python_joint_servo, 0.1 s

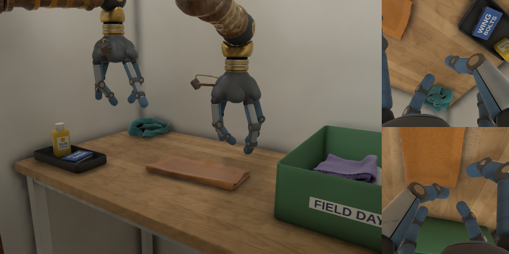R joints -2 7 -8 74 1 -80 45, 568 -159 99, 0 0 -100, 82 -57 0, 29, tips 0 -4 174, 59 0 179, 0 45 179, -65 0 179. L joints -52 -6 40 99 5 -94 -2, 499 180 188, 0 -1 -100, -97 26 0, 36, tips 0 12 179, 129 0 171, 0 -43 178, -116 0 177. Torso joints 755. Base. Camera -181 -481 339, 83 50 -25, 52 -86 0
right.servo_j([-0.040, 0.116, -0.144, 1.286, 0.020, -1.399, 0.788])
right.gripper.move(0.029)
right.move_thumb(0.000, -0.004, 0.174)
right.move_index(0.059, 0.000, 0.179)
right.move_middle(0.000, 0.045, 0.179)
right.move_ring(-0.065, 0.000, 0.179)
left.servo_j([-0.911, -0.110, 0.697, 1.725, 0.079, -1.636, -0.041])
left.gripper.move(0.036)
left.move_thumb(0.000, 0.012, 0.179)
left.move_index(0.129, 0.000, 0.171)
left.move_middle(0.000, -0.043, 0.178)
left.move_ring(-0.116, 0.000, 0.177)
torso.move(0.755)
base.move(0.000, 0.000, 0.000)

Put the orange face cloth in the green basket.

right.move_thumb(0.000, -0.005, 0.175)
right.move_ring(-0.064, 0.000, 0.179)
left.gripper.move(0.039)
left.move_middle(0.000, -0.047, 0.178)
